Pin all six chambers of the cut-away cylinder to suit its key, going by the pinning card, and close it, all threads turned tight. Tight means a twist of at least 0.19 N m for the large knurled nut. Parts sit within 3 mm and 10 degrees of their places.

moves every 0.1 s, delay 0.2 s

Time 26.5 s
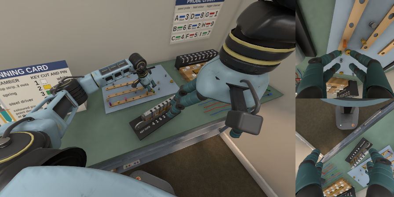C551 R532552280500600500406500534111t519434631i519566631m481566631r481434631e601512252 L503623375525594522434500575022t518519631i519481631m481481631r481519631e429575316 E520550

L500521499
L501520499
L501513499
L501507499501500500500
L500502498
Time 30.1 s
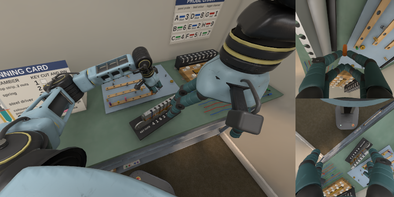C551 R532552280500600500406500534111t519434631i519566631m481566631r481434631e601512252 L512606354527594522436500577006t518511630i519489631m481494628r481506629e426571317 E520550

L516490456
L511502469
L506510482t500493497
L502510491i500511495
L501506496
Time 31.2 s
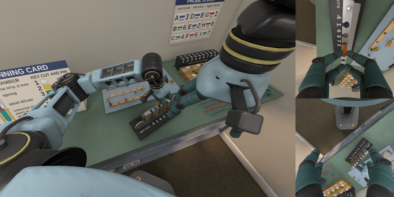C551 R532552280500600500406500534111t519434631i519566631m481566631r481434631e601512252 L519602333526594521437500578007t518511630i519488631m481494628r481506628e432571318 E520550

L500506499
L500509498
L500512498
L500515499
L500515499
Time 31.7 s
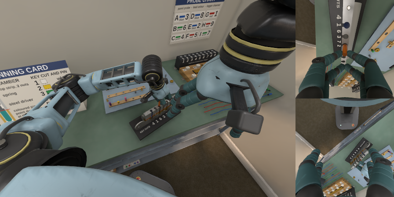C551 R532552280500600500406500534111t519434631i519566631m481566631r481434631e601512252 L519603333526594521438500578007t518511630i519488631m481494628r481506628e431572318 E520550

L500511499
hold
Li500512495
hold
hold
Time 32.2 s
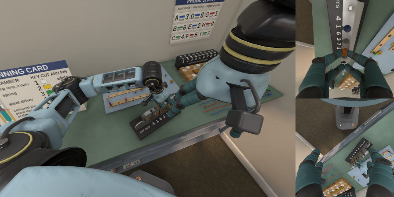C551 R532552280500600500406500534111t519434631i519566631m481566631r481434631e601512252 L520609333526594521438500578007t518511630i519488631m481494628r481506628e431574317 E520550

Lt500496499i500506498m500502499r500498499
Lt500499500i500499500m500501500r500501500
Lt500502500i500498500m500498500r500502500
Lt500504500i500496500m500496500r500504500
Lt500506500i500495500m500493501r500507501
Lt500505500i500495500m500492502r500508502
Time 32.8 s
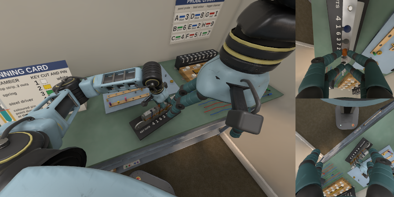C551 R532552280500600500406500534111t519434631i519566631m481566631r481434631e601512252 L520609333526594521438500578010t518512631i519486631m481493629r481508629e431574317 E520550

Lm500493502r500507502
Lm500494501r500505501
Lm500496501r500504501
hold
L500496499
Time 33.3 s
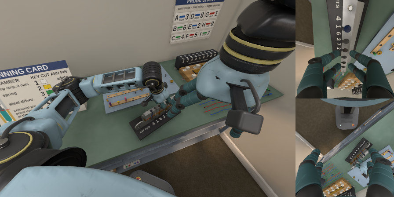C551 R532552280500600500406500534111t519434631i519566631m481566631r481434631e601512252 L520609333526594521438500578021t518518631i519481631m481484630r481516630e431574317 E520550

L500490499
L499484504500498500500
L498481512500492500500
L496485524500486500500
L495495536500481500500
L494505544501479500500
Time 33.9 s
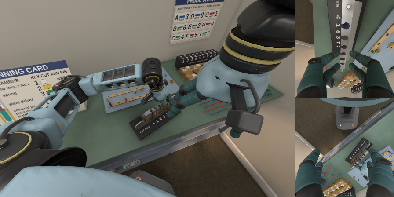C551 R532552280500600500406500534111t519434631i519566631m481566631r481434631e601512252 L519605335526594522436500577021t518519631i519481631m481482631r481519631e431573318 E520550

L494513548501478500500
L493517550501477500500
L493518549501476500500
L493519549501476500500
L492519549501476500500
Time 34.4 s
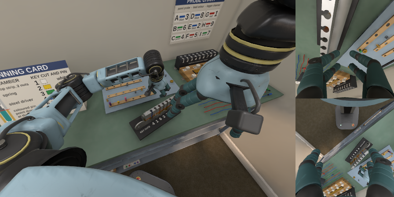C551 R532552280500600500406500534111t519434631i519566631m481566631r481434631e601512252 L517607351519594528417500556021t518519631i519481631m481482631r481519631e434572319 E520550

L493520548501476500500
L492522547502476500500
L493524542502478500500
L494527534502480500500
L495526523502484500500
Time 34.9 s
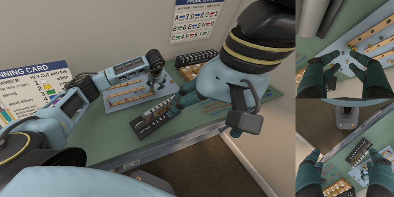C551 R532552280500600500406500534111t519434631i519566631m481566631r481434631e601512252 L514615371509594532404500526021t518519631i519481631m481482631r481519631e442573320 E520550

L497524513501489500500
L498518505501493499500
hold
hold
L500501499501500500500
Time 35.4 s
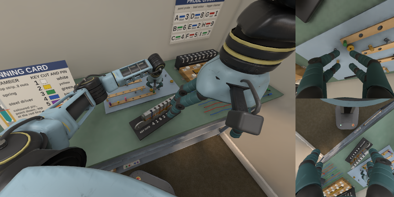C551 R532552280500600500406500534111t519434631i519566631m481566631r481434631e601512251 L512624381502594534400500507021t518519631i519481631m481482631r481519631e448575319 E520550

hold
hold
hold
L500508499
L499516499
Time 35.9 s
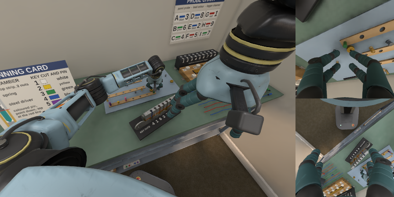C551 R532552280500600500406500534111t519434631i519566631m481566631r481434631e601512251 L512626381502594535400500505021t518519631i519481631m481482631r481519631e448576319 E520550

L499521499
L499519499
L500513498
L500506498500500500500
hold
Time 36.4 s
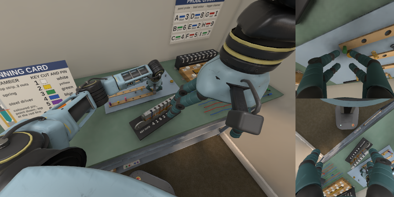C551 R532552280500600500406500534111t519434631i519566631m481566631r481434631e601512251 L512631381502594534400500505021t518519631i519481631m481482631r481519631e448578318 E520550

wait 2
Lt500496500i500505500m500504500r500495500
hold
Lt500496500i500505500m500505500r500495500
Lt500496500i500505500m500505500r500495500
Lt500499500i500502499m500502499r500497499
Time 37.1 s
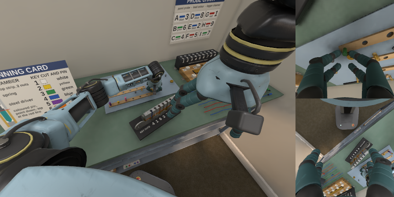C551 R532552280500600500406500534111t519434631i519566631m481566631r481434631e601512252 L512633381502594534400500505016t518516631i519484631m481484631r481516631e449578318 E520550

Lt500496498i500508497m500507497r500492497
Lt500492497i500513495m500512495r500487495
Lt500490496i500515494m500514494r500486494
hold
Li500514494
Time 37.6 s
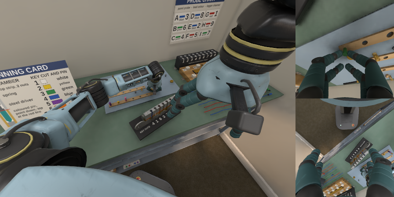C551 R532552280500600500406500534111t519434631i519566631m481566631r481434631e601512252 L512633381502594534400500505008t518512630i519489630m481492629r481507629e449578318 E520550

hold
hold
L500492499
L500484499
L501472497500502500500
L502464493500505500500
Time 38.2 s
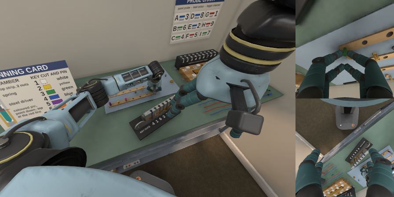C551 R532552280500600500406500534111t519434631i519566631m481566631r481434631e601512251 L512632381501594534400500505007t518512630i519489630m481494628r481505628e449578318 E520550

L505459480500511500500
L508459466500516500500
L512461453499519500500e482490502
L513464445499521500500
L514467441499522501500
